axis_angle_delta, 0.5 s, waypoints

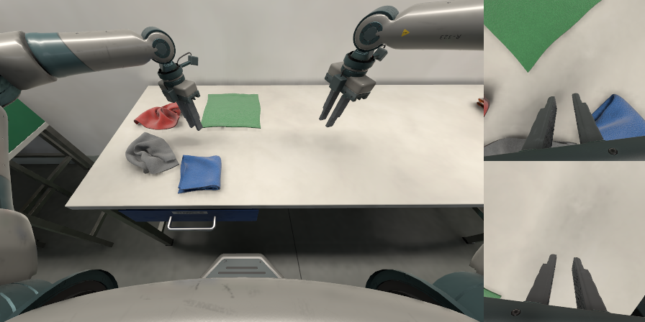R 597 -303 926, 3 0 -100, -95 -32 -3, 28. L 615 176 889, -2 -15 -99, -56 -82 13, 28. Base. Head 0 52. Camera 131 -1 1290, 61 0 -79, 0 -100 0

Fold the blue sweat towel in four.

right position: 7.0 15.5 -3.6; rotation: 0.08 -0.21 -0.97 12.4; gripper: 3.1
left position: 6.1 -0.3 -1.2; rotation: 0.18 -0.19 -0.96 37.0; gripper: 3.1
